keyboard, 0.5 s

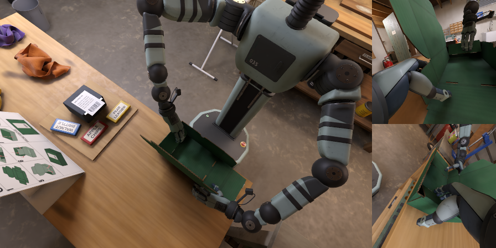R 37 752 341, -2 100 1, 61 2 -80, 78, tips 13 -3 105, 17 88 104, 3 88 105, -11 84 101. L 167 780 112, -29 67 68, 93 36 5, 73, tips 17 -2 105, 18 -86 105, 3 -89 105, -11 -90 102. Base. Camera 805, 10 89 44, 99 -11 0

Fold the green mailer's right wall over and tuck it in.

R> d26 r5 w5 i4 e29 l2 x6 index 0 -5 0 middle 0 -3 0 ring 1 -3 1 L> z7 index 0 -1 0
